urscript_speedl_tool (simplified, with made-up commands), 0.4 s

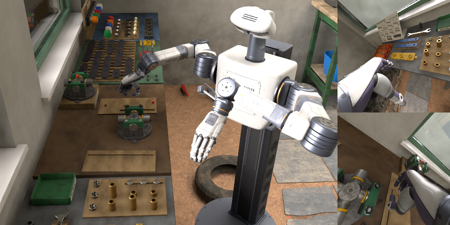R -194 944 1689, 0 100 0, -99 0 14, 14, tips 17 27 107, 17 67 108, 7 44 74, -10 40 66, -22 39 59. L 127 785 1036, 0 100 0, 66 0 75, 96, tips 15 12 123, 21 -106 124, 4 -106 125, -13 -107 122, -28 -104 102. Base. Camera 1085, 0 52 85, 100 -1 0

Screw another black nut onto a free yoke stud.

right: speedl(in_tool([-0.028, -0.005, 0.135, 0.01, 0.01, -0.89]), a=5)
right: rq_move(218)
right: set_thumb([0.000, 0.000, 0.000])
right: set_index([0.000, 0.000, 0.000])
right: set_middle([0.000, 0.000, 0.000])
right: set_ring([0.000, 0.000, 0.000])
right: set_little([0.000, 0.000, 0.000])
left: speedl(in_tool([0.000, 0.000, 0.000, 0.00, 0.00, 0.00]), a=5)
left: rq_move(0)
left: set_thumb([0.000, 0.000, 0.000])
left: set_index([0.000, 0.000, 0.000])
left: set_middle([0.000, 0.000, 0.000])
left: set_ring([0.000, 0.000, 0.000])
left: set_little([0.000, 0.000, 0.000])
set_base([0.000, 0.000, 0.000])
